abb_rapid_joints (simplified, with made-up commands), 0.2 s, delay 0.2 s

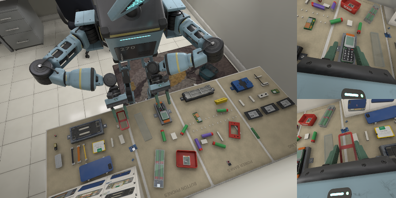R joints 120 45 -109 130 -156 72 94, 541 -152 91, 81 11 -58, 14 -99 1, 46. L joints 122 23 -114 129 -148 95 120, 493 89 73, 80 9 -59, 11 -99 0, 50. Torso joints 406. Camera 926 -66 869, -52 8 -85, 20 98 -3
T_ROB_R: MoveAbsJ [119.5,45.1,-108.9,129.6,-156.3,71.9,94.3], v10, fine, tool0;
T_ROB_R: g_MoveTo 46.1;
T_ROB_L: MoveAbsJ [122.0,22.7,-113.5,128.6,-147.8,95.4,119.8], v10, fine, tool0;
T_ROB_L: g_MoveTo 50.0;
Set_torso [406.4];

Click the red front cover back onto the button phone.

T_ROB_R: MoveAbsJ [118.3,37.4,-107.6,127.8,-155.6,77.0,97.3], v200, fine, tool0;
T_ROB_R: g_MoveTo 36.6;
T_ROB_L: MoveAbsJ [127.5,38.7,-118.1,131.3,-151.5,83.8,111.9], v400, fine, tool0;
Set_torso [407.6];
